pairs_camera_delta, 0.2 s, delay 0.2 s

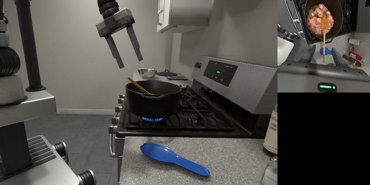R -32 -116 604, 37 91 21, 88 -27 -40, 70. Camera 348, 3 -96 -28

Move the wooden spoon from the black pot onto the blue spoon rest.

position x=+5 y=+8 z=+1 rotation rx=-10.1 ry=-3.6 rz=+1.0
